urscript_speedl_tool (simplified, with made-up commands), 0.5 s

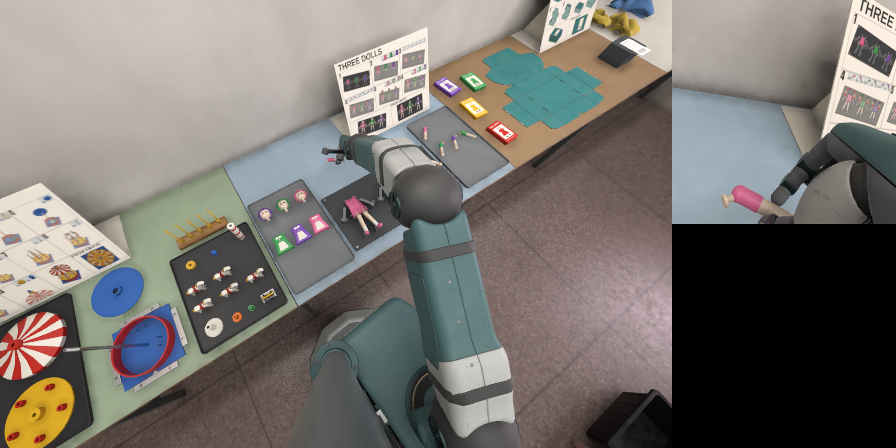R 9 714 581, -27 96 3, 12 0 99, 4, tips 15 33 124, 16 59 124, 7 44 64. Base. Head 53 66. Camera 1601, 0 91 41, 100 0 0

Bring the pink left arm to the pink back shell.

speedl(in_tool([0.000, 0.000, 0.000, 0.00, 0.00, 0.00]), a=5)
rq_move(255)
set_thumb([0.000, 0.004, -0.001])
set_index([-0.001, -0.001, 0.000])
set_middle([0.000, -0.001, 0.000])
set_base([0.025, 0.000, -0.018])
set_head([0.00, 0.00])
